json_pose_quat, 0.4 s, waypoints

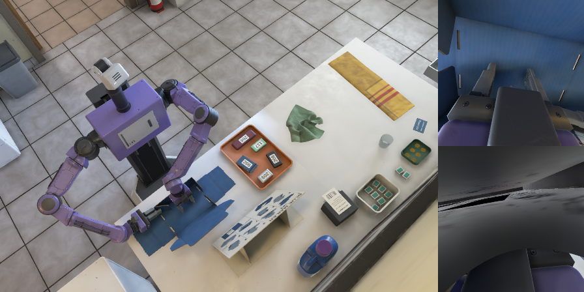R 425 -160 39, -1 97 -25, -100 -1 -1, 15. L 495 -32 18, 27 1 -96, 2 -100 0, 59. Base. Camera 1125 -175 1637, -42 26 -87, 63 77 -8
{"right": {"position": [0.425, -0.160, 0.039], "rotation": [0.431, -0.566, 0.554, 0.433], "gripper": 0.015}, "left": {"position": [0.495, -0.032, 0.018], "rotation": [0.002, -0.991, -0.008, -0.136], "gripper": 0.059}, "base": [0.000, 0.000, 0.000]}

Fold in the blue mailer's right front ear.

{"right": {"position": [0.428, -0.160, 0.038], "rotation": [0.429, -0.565, 0.555, 0.435], "gripper": 0.001}, "left": {"position": [0.494, -0.032, 0.006], "rotation": [0.005, -0.991, -0.010, -0.130], "gripper": 0.060}}
